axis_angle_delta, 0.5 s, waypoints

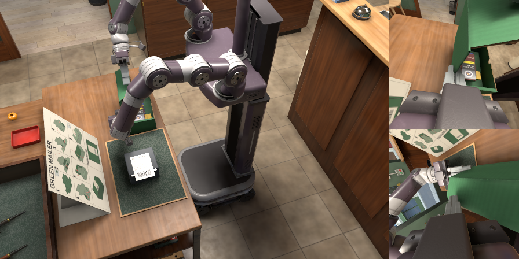R 446 15 256, 10 73 -67, -7 -67 -74, 0. L 496 67 123, -10 -84 -54, -99 11 3, 7. Base. Camera 521 1119 1270, -20 -59 -78, -95 32 0

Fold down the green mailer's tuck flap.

right position: -1.7 0.1 -3.6; rotation: 0.39 0.02 -0.92 6.8
left position: 0.2 0.0 -0.3; rotation: 0.41 0.71 0.57 1.2; gripper: 0.4
base: 0.0 0.0 0.0
